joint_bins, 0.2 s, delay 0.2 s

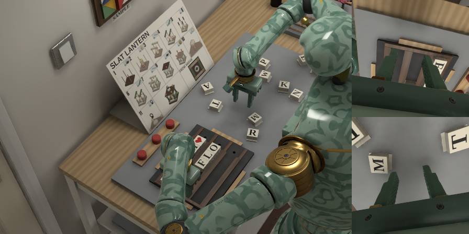R joints 94 38 -108 114 104 -87 11, 416 -149 74, 1 0 -100, 100 6 1, 44. L joints 80 70 -84 130 110 -103 1, 368 290 122, 0 -1 -100, 100 -1 0, 44. Torso joints 318. Base. Camera -166 949 1457, 41 -50 -76, -81 -58 -5

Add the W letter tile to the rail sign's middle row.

127 157 130 125 129 129 92 102 128 128 128 128 128 128 128 101 128 128 128 128
